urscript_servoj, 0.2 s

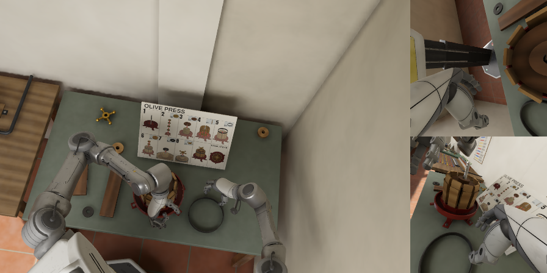R joints 77 47 -99 73 -33 47 110, 627 -84 144, -21 7 -98, 13 99 5, 59, tips 12 14 134, 26 88 135, 7 89 135, -11 44 71. L joints 53 39 -47 133 97 -88 -114, 424 -8 223, 21 -65 -73, 88 -20 43, 59, tips 12 -13 134, 26 -88 136, 6 -89 135, -11 -43 71. Torso joints 760. Base. Camera 108 -213 1769, 40 18 -90, 62 -78 11
servoj([1.3493, 0.8227, -1.7348, 1.2737, -0.5742, 0.8247, 1.9210]) # right
rq_move(111) # right
set_thumb([0.012, 0.014, 0.134]) # right
set_index([0.026, 0.088, 0.135]) # right
set_middle([0.007, 0.089, 0.135]) # right
set_ring([-0.011, 0.044, 0.071]) # right
servoj([0.9325, 0.6743, -0.8251, 2.3268, 1.6957, -1.5338, -1.9948]) # left
rq_move(109) # left
set_thumb([0.012, -0.013, 0.134]) # left
set_index([0.026, -0.088, 0.136]) # left
set_middle([0.006, -0.089, 0.135]) # left
set_ring([-0.011, -0.043, 0.071]) # left
set_torso([0.760])
set_base([0.000, 0.000, 0.0000])

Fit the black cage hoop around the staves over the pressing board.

servoj([1.2958, 0.8285, -1.7555, 1.1995, -0.5458, 0.7264, 2.0070]) # right
set_thumb([0.013, 0.014, 0.134]) # right
set_index([0.026, 0.089, 0.135]) # right
servoj([1.1034, 0.5116, -0.9878, 2.1884, 1.6486, -1.6767, -2.0954]) # left
rq_move(108) # left
set_ring([-0.011, -0.043, 0.072]) # left
set_base([0.000, 0.000, -0.0002])
